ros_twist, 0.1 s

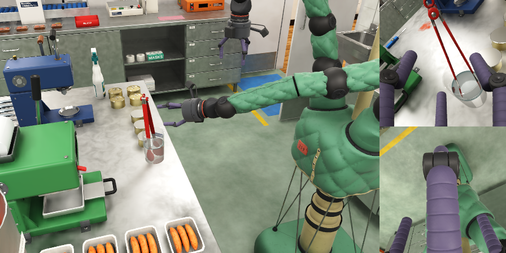R 466 -165 397, 0 0 -100, 0 -100 0, 102. L 755 -128 235, 73 -61 -31, -64 -77 1, 70. Camera 991 952 875, -25 -81 -54, -96 29 0

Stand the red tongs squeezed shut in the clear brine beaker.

right_twist: {linear: {x: 0.000, y: 0.000, z: 0.000}, angular: {x: 0.00, y: 0.00, z: 0.00}}
right_gripper: {position: 0.102}
left_twist: {linear: {x: -0.040, y: 0.033, z: 0.014}, angular: {x: 0.00, y: 0.00, z: 0.00}}
left_gripper: {position: 0.070}
